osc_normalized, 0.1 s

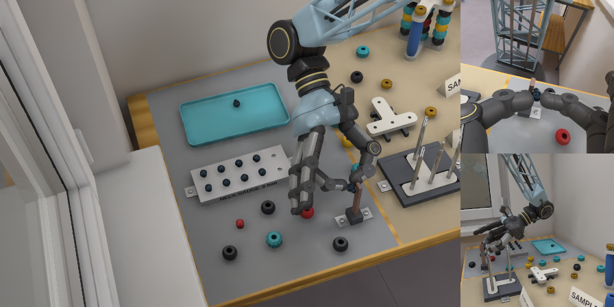R 498 207 871, -87 -11 -48, -21 97 15, 7, tips 0 -17 158, 30 101 174, 0 14 161, -30 95 177. Base. Camera -47 462 1715, 62 -6 -78, -19 -98 -8

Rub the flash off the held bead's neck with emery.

[0.002, 0.000, -0.059, 0.000, 0.000, 0.000, 1.00, 0.000, 0.000, 0.000, 0.000, 0.000, 0.000, 0.000, 0.000, 0.000, 0.000, 0.000, 0.000, 0.000, 0.000, 0.000]
